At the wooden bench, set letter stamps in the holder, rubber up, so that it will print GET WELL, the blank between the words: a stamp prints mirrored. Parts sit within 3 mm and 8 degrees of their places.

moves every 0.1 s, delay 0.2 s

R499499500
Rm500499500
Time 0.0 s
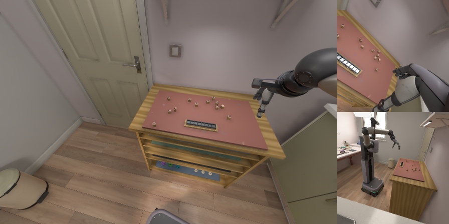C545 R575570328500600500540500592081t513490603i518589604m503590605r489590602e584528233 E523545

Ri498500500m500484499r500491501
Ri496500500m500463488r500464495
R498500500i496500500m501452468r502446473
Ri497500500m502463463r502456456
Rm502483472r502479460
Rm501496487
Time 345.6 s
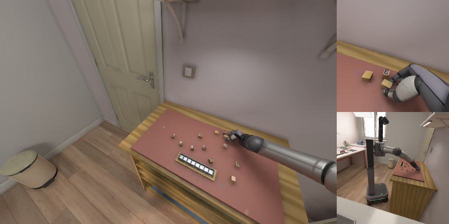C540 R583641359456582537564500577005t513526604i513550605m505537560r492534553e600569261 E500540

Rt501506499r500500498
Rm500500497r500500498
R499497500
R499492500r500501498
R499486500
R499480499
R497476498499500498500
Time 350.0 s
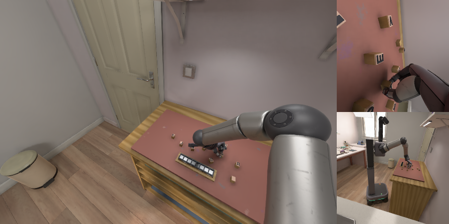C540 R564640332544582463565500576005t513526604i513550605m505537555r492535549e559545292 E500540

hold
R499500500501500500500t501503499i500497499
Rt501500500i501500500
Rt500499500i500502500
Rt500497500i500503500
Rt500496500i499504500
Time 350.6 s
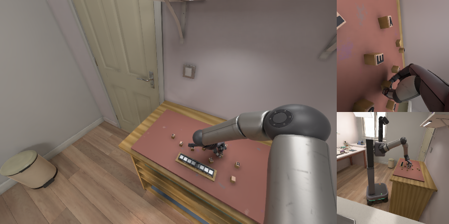C540 R564640332544582463565500576006t513525604i513551605m505537555r492535549e559545292 E500540

R500499499t500492500i499508500m500500502r500500502
R500495499t500486500i499515500m500500504r500499504
R499491499i500514500r500499505
R499485499m500500505r500499504e504493494
R499481500500501500500m500500504r500500503e506491492
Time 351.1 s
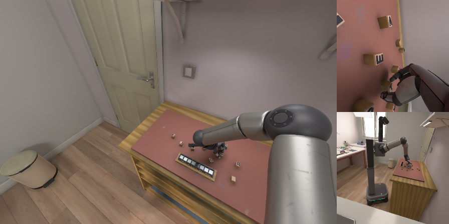C540 R564639332544582463565500576023t513515605i512563605m505537557r492534551e559545292 E500540

R500478504502504502500
R502478509504510505500
R505480519510520509500
R508484529516529513500
R510489538523538514500e510513503
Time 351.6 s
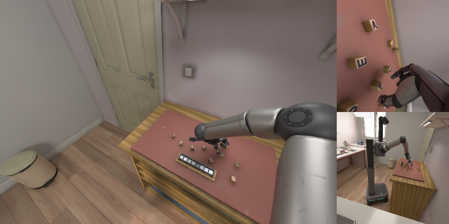C540 R564632334538585463570500572031t513509604i513569605m505537562r492534555e562541289 E500540

R511494543528544514500e507519508
R511499546532548511500
R510502546534549508500
R508505544534547503500
R506508540531543499500
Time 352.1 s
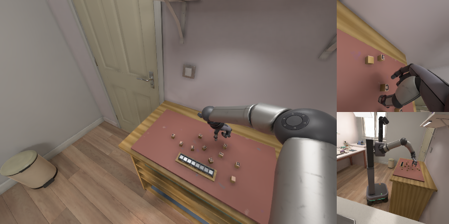C540 R568629352504599486598499520031t513509604i513569605m505537562r492534555e564546290 E500540

R504508532526535496500
R502507524519526496500
R501504513512516497500
R500501506e496509504
Re501504501
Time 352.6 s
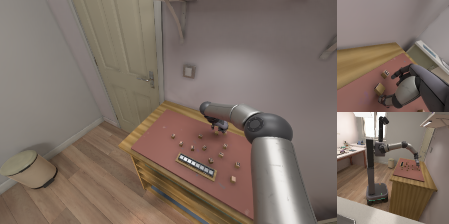C540 R571632368508597521594500466031t513509604i513569605m505537562r492534555e556556298 E500540

hold
hold
hold
R500506499t500510500i500491500
R500513499500499500500t500513500i500488500
R500518500t500513500i500488500
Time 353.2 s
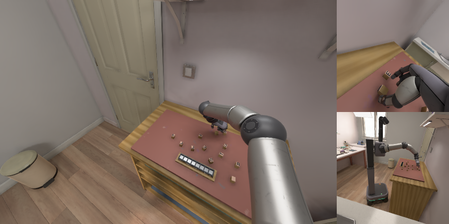C540 R571633369510596524593500462031t513509604i513569605m505537562r492534555e555559299 E500540

R500518500t500501500i500499500
R500515500500499500500t500505499i500495499m500500499r500500499
R500511499t500503500i500496500m500500501r500500501
Ri500496500
R499502499t500499500i500501500m500500501r500500501
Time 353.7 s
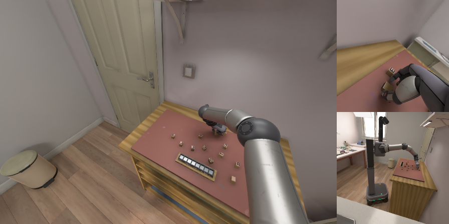C540 R571639369509597524593500463015t513520604i513559605m505537562r492534555e555563300 E500540

Rt500504499i500496499m500500499r500500499
Rt501507498i501494498m500500497r500500497
Ri501494499
Rm500500497
Rt500505499m500500497r500500498
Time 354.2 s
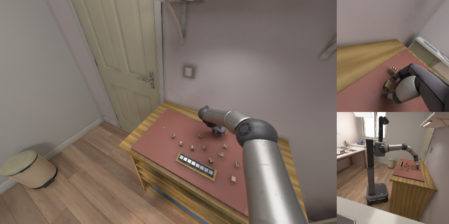C540 R572641369509597524593500463008t513524604i513554605m505537561r492534555e554564301 E500540

Ri500495499r500500498
Rm500500497r500500498
R499498499r500500498
R499495499
R499492499i501494499m500501498r500501498
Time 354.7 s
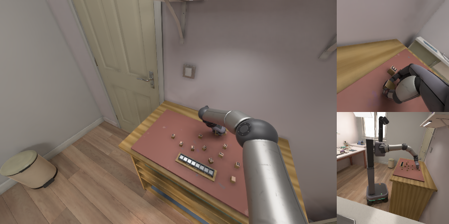C540 R572641369509597524593500463008t513525604i513554605m506537557r492534551e554564301 E500540

R499487499
R499483499
R501480496500498499500t501506499r500501499
R503480492500496499500
R508483485500491500500e520476485
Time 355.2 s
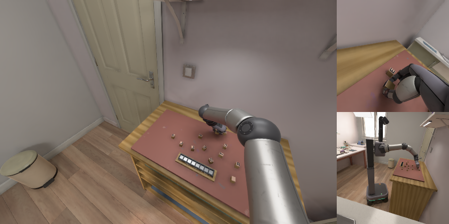C540 R572638369509597524593500463008t513525604i513553605m506538554r492535549e555561300 E500540

R512486478500487500500e528472479
R516491471500482500500
R518495466500479500500t500505499i500496499m500500501
R520498462500476500500t500504499r500500501
R521499460500475500500t500503499i500497499m500499502r500499502
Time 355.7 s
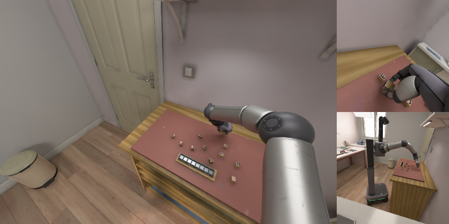C540 R575631363506597525597500477008t513525604i513554605m506538554r492536548e563551293 E500540

R521504459499475500500e539485458
R520509460499476500500m500499502r500499502
R518514463499477500500t501505499i501495499
R516517468500480501500t500506499i501494498m500501500r500500499
R511517475500484501500i501493498m500501499
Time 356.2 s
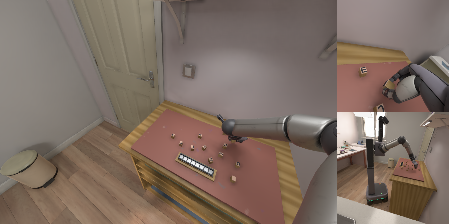C540 R585632347498597526599499512008t513525604i513554605m506537556r492535550e578542277 E500540

R508514481500488500500t500506499m500501498
R504509489r500501499
Rr500501499
hold
hold
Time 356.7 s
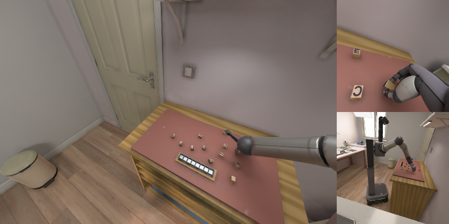C540 R589638337491597525594500534008t512525604i513553605m506537555r492535549e587543267 E500540

Ri501495499
hold
R500501499t501505499
R500503500t501504499i501495499
R500505500i500496499m500500501r500499501
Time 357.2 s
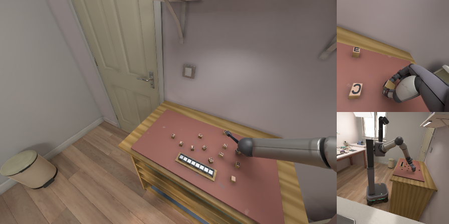C540 R590639337491597524594500535008t512525604i513554605m506537555r492536549e587543267 E500540

R499504500t500503499i500497499
R499503500500499500500m500499502r500499502
Rt500502499i500498499m500499502r500500502
Rt501505499i501495499
Rt501506499i501494499m500501500r500501500
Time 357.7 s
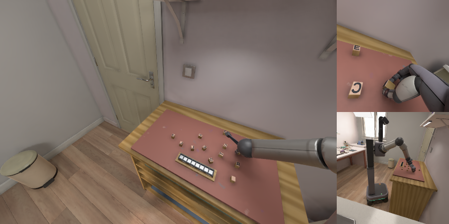C540 R590641337491597524594500535008t513525604i513554605m506537556r492535550e588545268 E500540

Ri501493499m500501498r500500498
hold
Rt500505499i500495499r500500499
Rt500502499i500499499m500500501r500500501
R499499499499500500500t500499500i500501500
R499499500494500498500t500498500i500503500
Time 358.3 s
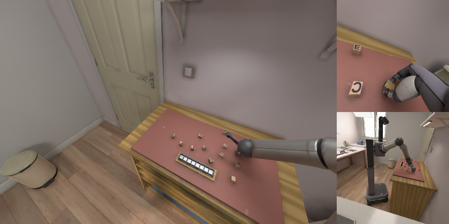C540 R590641337491597524594500535008t513525604i513553605m506537555r492535549e588545268 E500540

R499499502488500495500t500497500i500504500
R498499504479500491500t500496500i500504500e472493530
R497499506471500488500t500496500m500500501r500500502e465498538
R496500507465500486500i500502500m500499504r500499503e462507543
R495501507461500485500r500499504e461518545
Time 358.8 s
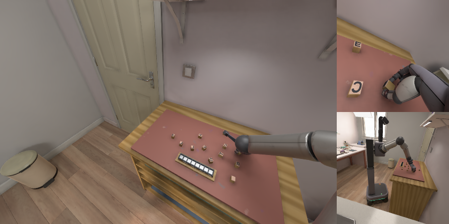C540 R590641337496599513594500535013t513522604i513558605m506537556r492535550e583543273 E500540

R494501506461500486500m499500504
R494502505463500487500r500500502
R494502504469499490500m500500502
R495502502477499492500m500500501
R497500501486500495500
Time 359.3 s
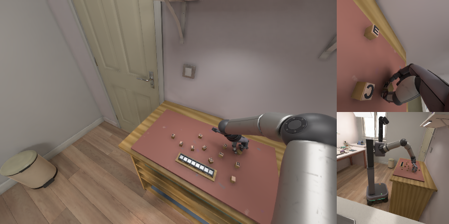C540 R590641338516591461593499535017t513519604i513560605m505537561r492534555e567550291 E500540

hold
R500499499498500499500
R500499499
hold
hold
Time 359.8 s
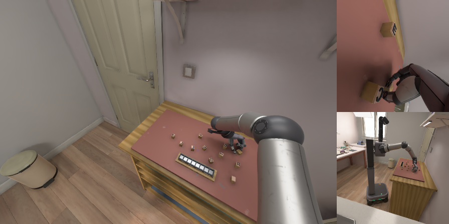C540 R589641338522579442593500536017t513519604i513560605m505537562r492534555e561557297 E500540

R500499498
R501499497
hold
R501499498
hold
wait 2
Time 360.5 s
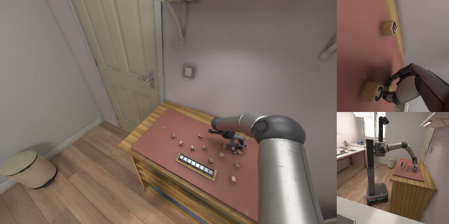C540 R590641338522579442593500536017t513519604i513560605m505537562r492534555e561556296 E500540

Rt500505500i500495500
hold
hold
Ri500497499
Rt500506498i500494498m500500498r500500498
Rt500501500i500498500m500500501r500500501
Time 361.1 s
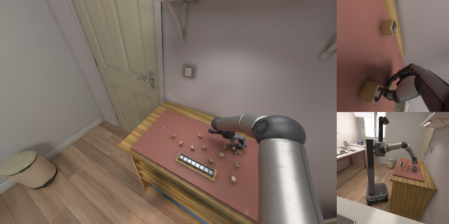C540 R590641338522579442593500536010t513524604i513556605m505537562r492534555e561556296 E500540

Rt500505499i500495499m500500499r500500499
Ri501494499m500500497r500500498
Rt501506498i501493498m500500497
Rm500500497r500500498
Rt501507499m500500497r500500498
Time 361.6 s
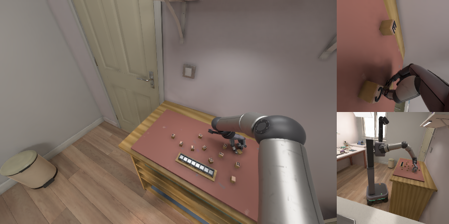C540 R590641337522579442593500536008t513524604i513553605m505537560r492534553e561556296 E500540

Rr500500498
Rm500500497r500500498
hold
R499498499t500505498i500495499m500501498r500501498
R499496499i500496499m500501500
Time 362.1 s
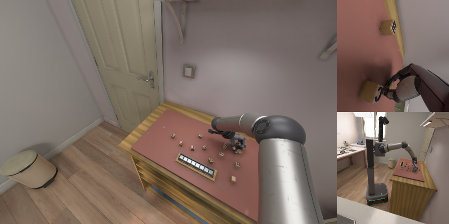C540 R590641338522579442593500536008t513525605i513553605m505537556r492534550e561556296 E500540

R499492499t500504499i500497500m500500501r500501500
R499488499501500500500i501496499
R499485499503500501500t500505499i501494499
R500485499507499503500e512483487
R500486498512499505500
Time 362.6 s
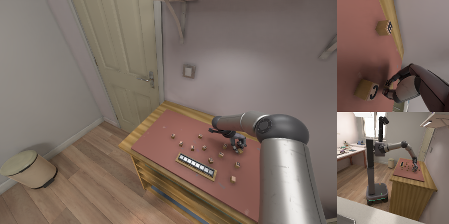C540 R590639337522579443593500536008t513525604i513554605m505537555r492535550e561555296 E500540

R500489497517498508500t500504499i500496499
R500492496522498510500t500503499i500497499m500500501r500499501
R500495495525498512500t500502499i500498499m500500502
R500497495528498513500t500502500m500500503r500499502e530480464
R500498495530498514500e533485460
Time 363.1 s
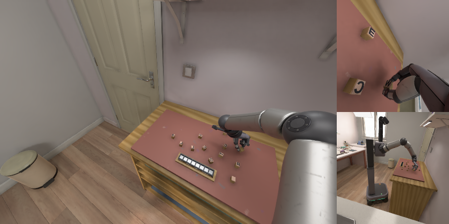C540 R590635337515591462592501538008t512524604i513554605m505537556r492535550e568546288 E500540

R499499495531497514500t501506499i501494499m500500501e534490458
R499499494531497515500t501508498i501493498m500500499r500501499
R499499494531497515500t501507498m500500498r500501498
R499500495529497514500t501505499i501495499
R499501495528497513500t500503499i500496499
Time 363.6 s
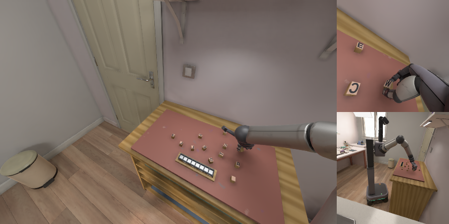C540 R590635337496600505591501542008t513525604i513553605m505537558r492535551e581540272 E500540

R499501496525498512500t500504499
R498501497522498510500t500503499m500500501r500500501
R498500498517498508500i500497499
R498500499513498506500
R498500500508499503500t501505499i501496499
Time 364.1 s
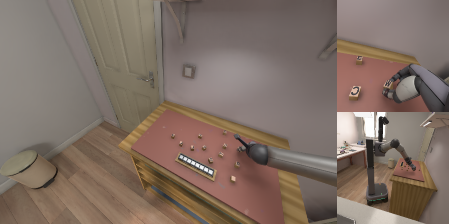C540 R590635337479589541589501545008t512524604i513553605m506537557r492535550e596549254 E500540

Rt501507499i501493499
Rm500500498r500500499
Ri501493498r500500498
Rt500505499i501494499
Rt500504499i501496499
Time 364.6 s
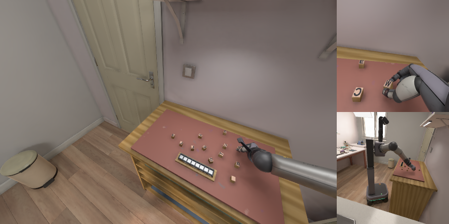C540 R589635337475584548588500547008t513525605i513553606m506537556r492535550e601555247 E500540

R500501500t500503499i500498499m500500501r500500501
R499504500t500502499m500500502r500499502
R499507500i500498499m500500503r500499503
R499508500t500502500m500500503r500499503
R499508500t500505499i500496499
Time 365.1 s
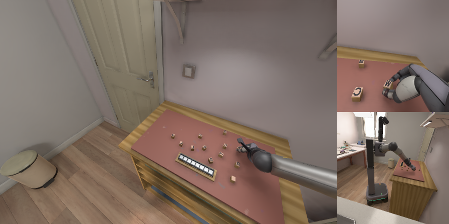C540 R590636337475584548588500547008t512524604i513554605m506537557r492535550e601556247 E500540

R499507500t501507498i501493498m500500499r500500499
R500506499m500500498
R500504498t501505499i501494499r500500498
R501502498t500506499i501493499m500500498r500501498
R501501497
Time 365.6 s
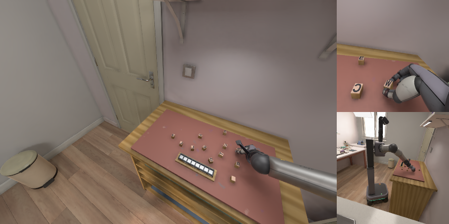C540 R590639337475584548588500547008t513525604i513553605m506537557r492534551e602559247 E500540

hold
R500501498t500505499i500496499m500501499
Rt500504499i500497499m500501500
Rt500503499i500498499m500500501r500500501
Rt500502499m500500503r500499502
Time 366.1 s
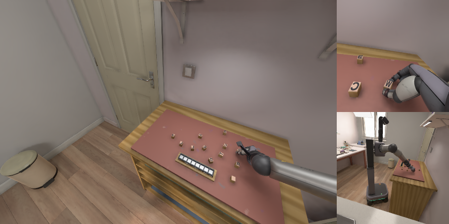C540 R590640336475584548588500547008t512524605i513553605m506537555r492535549e602560247 E500540

Rt500502500i500498500
Rm499500503r500499502
Rt501505499i501495499m499500501
Rt500503499i500498499
Rt500500499i500500499m501500499r500500499
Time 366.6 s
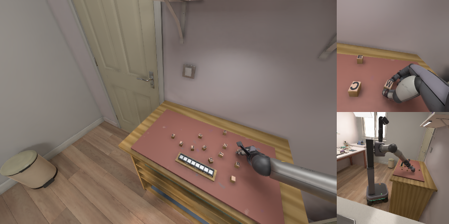C540 R590640336475584548588500547009t512524605i513554606m505537559r492534552e602560247 E500540

Rt500498500i500502500m501500499
Rt500497500i500503500
Rt500496500i500504500
Rt500492500i500509500m500500501r500500501
R499497500t500485500i500516500m499500502r500500503
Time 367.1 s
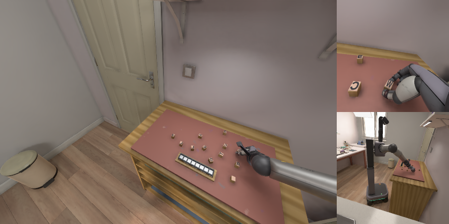C540 R590640336475584548588500547012t512522604i513556605m506537558r492534551e602560247 E500540

R499494500t500485500i500516500m499500503
R499490500m499500503r500500503
R499485500
R499482500498500499500
R499481500495500497500m500500501
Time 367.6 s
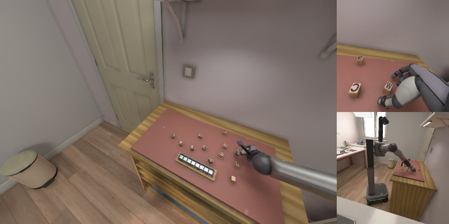C540 R590638336475584548588500547037t512506604i513574605m505537561r492534554e602558247 E500540

R498483501490500495500
R498487502485500492500
R497490504481500490500
R496494504478500488500
R496497504477500488500
